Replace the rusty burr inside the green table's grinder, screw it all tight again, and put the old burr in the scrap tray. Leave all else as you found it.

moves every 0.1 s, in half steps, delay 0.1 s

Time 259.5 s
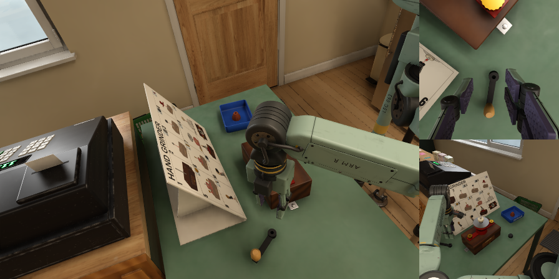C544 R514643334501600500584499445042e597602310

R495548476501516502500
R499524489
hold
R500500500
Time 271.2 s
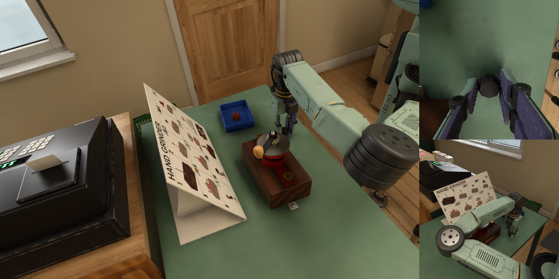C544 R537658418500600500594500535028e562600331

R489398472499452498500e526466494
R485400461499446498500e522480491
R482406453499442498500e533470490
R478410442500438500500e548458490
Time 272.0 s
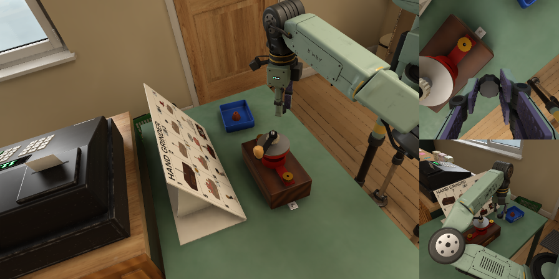C544 R530619398500600501542499591028e579585327

R463464407498454501500
R468484417498464501500
R477504440498476501500
R489512468498488501500
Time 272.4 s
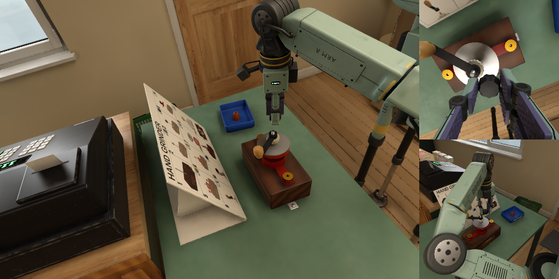C544 R523612380500600501510499599028e587582325

hold
R499502498
hold
hold
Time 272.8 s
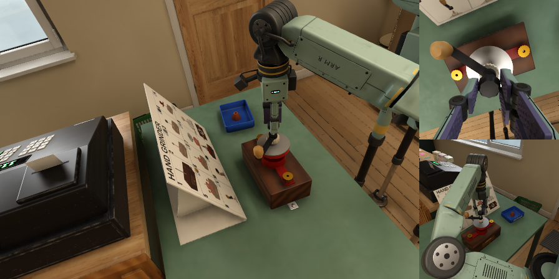C544 R522613376500600500505500600028e589582323

R500508500
R501516502
R500522500
R500520500
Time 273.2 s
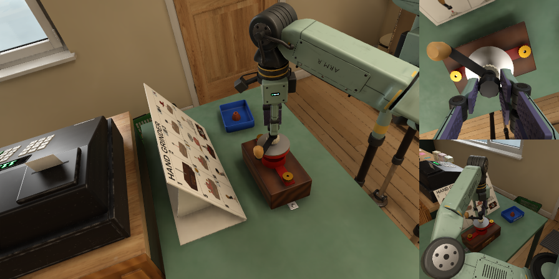C544 R522615376500600500505500600028e589583323

R500512500
hold
hold
R500504500500546500500
R500504500500592500500
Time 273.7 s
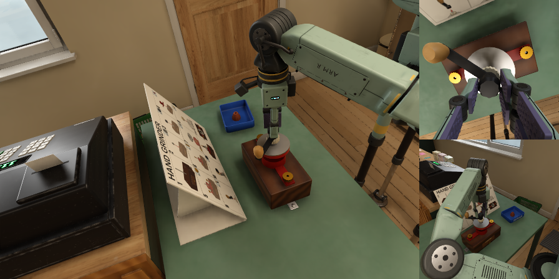C544 R522617376500600500505500600028e589584322

R500504500500618500500
R500504500500620500500e474536493
R500504500500626500500e487516497
R500504500500624500500e498502501
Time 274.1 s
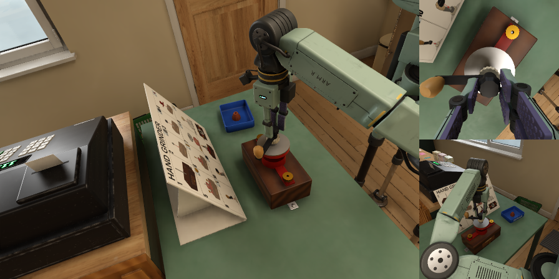C544 R521617376500600500571500570028e583592320

R500504500500626500500e500500500
R500504500500626500500e503496501
R500504500500626500500e500500500
R500504500498624501500e496506500
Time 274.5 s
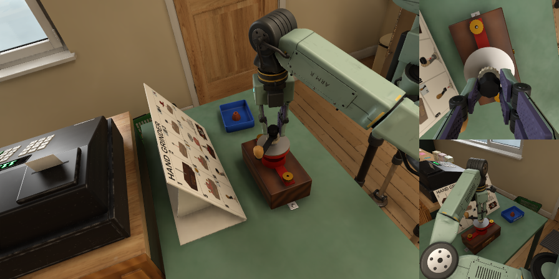C544 R521617376500600500599500488028e583592320

R500504500498626501500e497504499
R500504500500624500500e500500500
R500504500500626500500e497504499
R500504500500624500500e497504499
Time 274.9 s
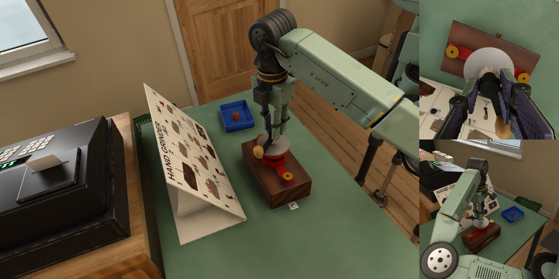C544 R521617376500600500553500415028e582593320

R500504500500624500500e493510499
R500504500500610500500e497506499
R500504500500568500500
hold
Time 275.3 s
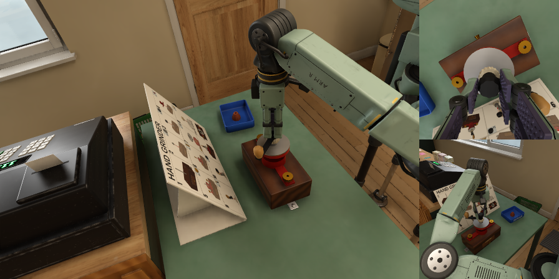C544 R521617376500600500472500404028e581594320

R500502500500506500500
hold
R500504500500500500515
R500504500500500500512
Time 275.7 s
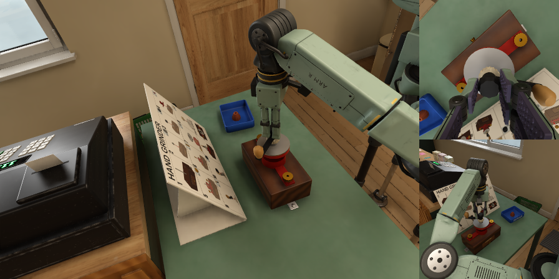C544 R522617376500600500461500408028e581594320

hold
hold
R500498500500494500500
R500498500500464500500
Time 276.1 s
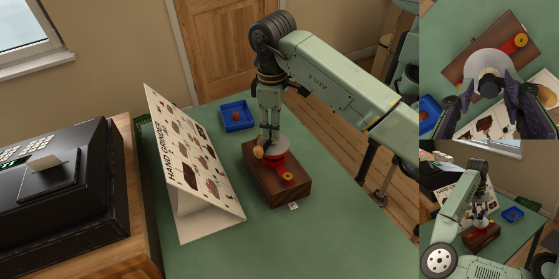C544 R522618376500600500461500408040e581594320

R500496500500430500500e525462506
R500498500500400500500
R500498500500384500500
R500500500500376500500e525466510
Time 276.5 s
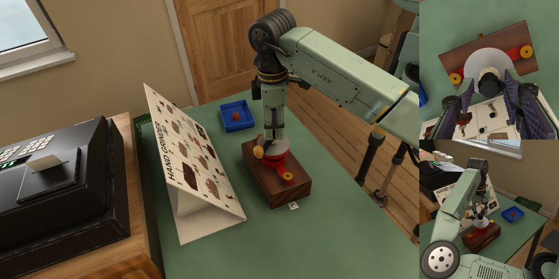C544 R521617376500600500504500400040e585588321

R500500500500376500500e506492504
R498500501501378502500e500502500
R498500501501376502500e500502500
R500500500500378500500e503496501
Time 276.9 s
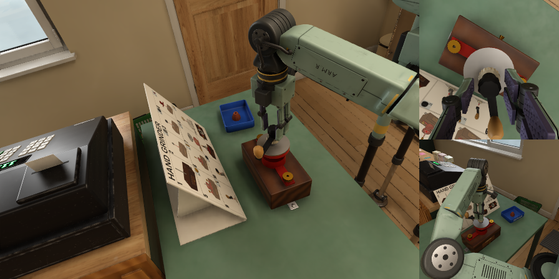C544 R521617376500600500580500441040e588584322

R500500500502376499500e500500500
R499500498500378500500e496506497
R501500497500376500500e501502497
R502500499500374500500e502498499
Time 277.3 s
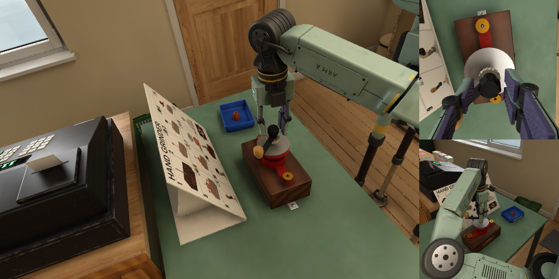C544 R521617376500600500597500524040e588584322

R500500500500378500500e502500499
R500500500500378500500e500502500
R500500500500376500500e499504498
R502500499500376500500e503498501
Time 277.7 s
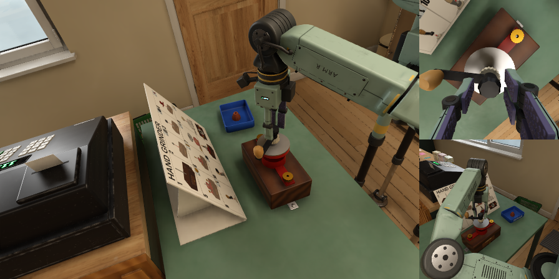C544 R521617376500600500541500591040e589584322

R500500500500378500500e503498501
R500500500500376500500e499502498
R501500502500376500500e499502498
R501500502500374500500e499502498
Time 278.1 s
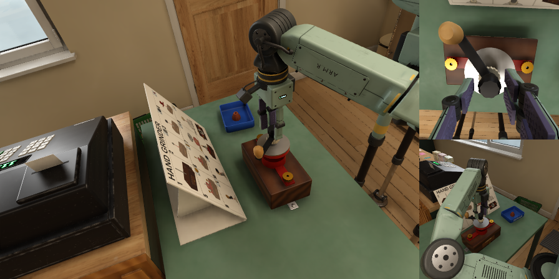C544 R521617376500600500456500590040e589584322

R500500500500376500500e503496501
R500500500500376500500e503498501
R500500500500380500500e503498501
R500500500500388500500e505494502
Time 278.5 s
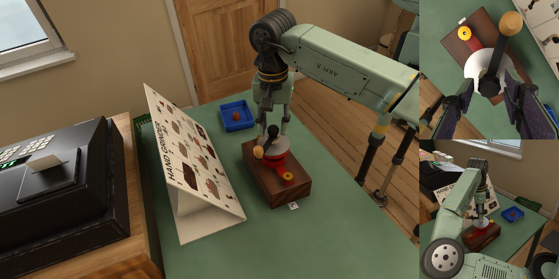C544 R522617376500600500402500521040e589583323

R500500500500408500500
R501500502500444500500
hold
R500500500
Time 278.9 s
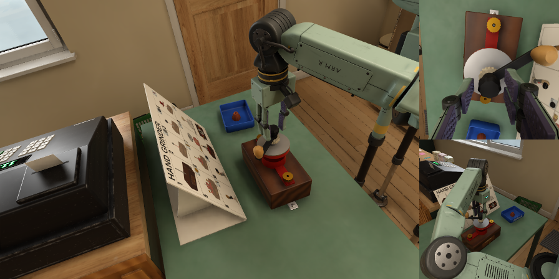C544 R522617376500600499409500458040e591580324

hold
R500500500500500500460
hold
hold
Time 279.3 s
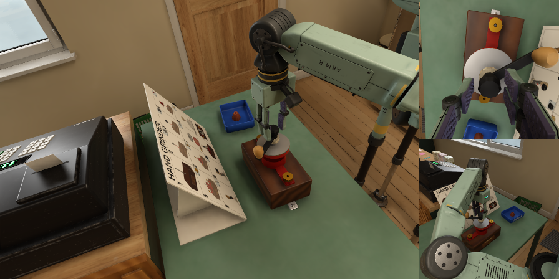C544 R522617376500600500410500457039e591580324

hold
hold
hold
hold
